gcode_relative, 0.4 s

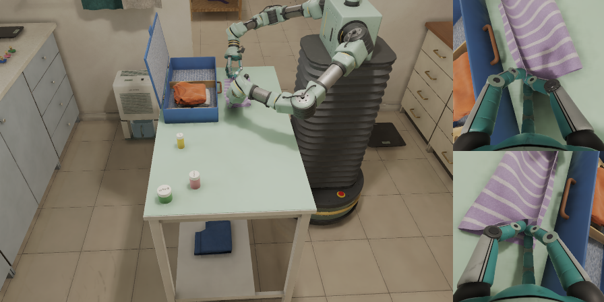R 545 -121 878, 10 70 -71, 99 -7 8, 8, tips 0 -14 146, -2 1 146, -17 9 145. L 551 113 881, 9 -69 -71, -100 -5 -8, 4, tips 0 -2 145, 13 -6 148, -11 -8 143. Base. Camera 650 1597 1855, -3 -75 -66, -100 5 -1

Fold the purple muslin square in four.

T1 G91 G1 X-2.6 Y3.4 Z4.1 A0.0 B0.0 C0.0 S4.7
T2 G91 G1 X-3.1 Y-4.1 Z4.2 A0.0 B0.0 C0.0 S0.0
